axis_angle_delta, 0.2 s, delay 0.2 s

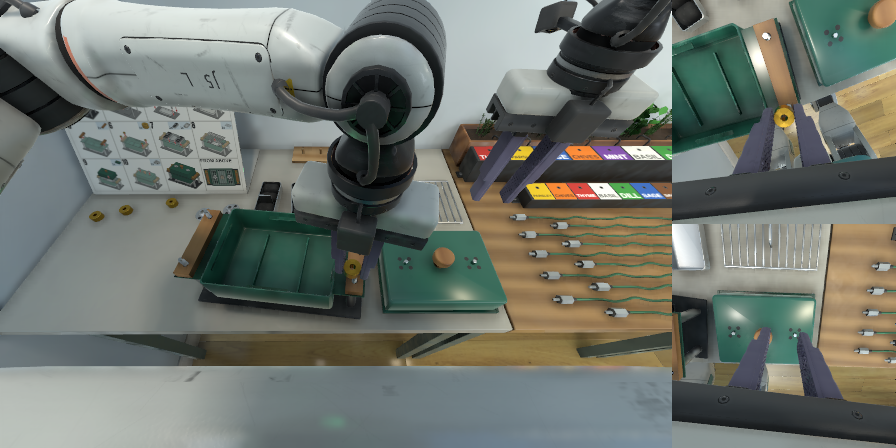R 400 -249 1014, 0 0 -100, -11 -99 0, 36. L 292 -25 972, 1 2 -100, -25 -97 -2, 26. Base. Head 0 55. Camera 142 0 1294, 57 0 -82, 0 -100 0

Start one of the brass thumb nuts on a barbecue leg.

right position: 0.0 0.0 0.0
left position: -0.2 -0.4 -0.6; rotation: -0.84 0.48 -0.27 1.0; gripper: 0.0
base: 0.0 0.0 0.0
